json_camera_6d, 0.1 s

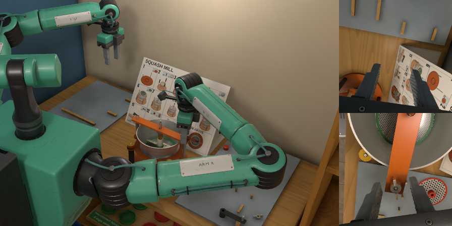R 54 80 1421, -3 81 59, 21 -57 79, 43. L -231 -218 1634, -3 81 59, 54 -48 69, 47. Base. Camera 1108, 3 -81 -58
{"right": {"position": [0.054, 0.080, 1.421], "rotation": [-0.977, -0.151, 0.150, 0.210, -0.570, 0.795], "gripper": 0.043}, "left": {"position": [-0.231, -0.218, 1.634], "rotation": [-0.839, -0.342, 0.424, 0.544, -0.484, 0.686], "gripper": 0.047}, "base": [0.000, 0.000, 0.000]}

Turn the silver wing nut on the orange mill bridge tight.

{"right": {"position": [0.055, 0.080, 1.422], "rotation": [-0.977, -0.152, 0.151, 0.212, -0.569, 0.795], "gripper": 0.003}, "left": {"position": [-0.231, -0.217, 1.634], "rotation": [-0.839, -0.342, 0.424, 0.544, -0.484, 0.686], "gripper": 0.047}, "base": [0.000, 0.000, 0.000]}
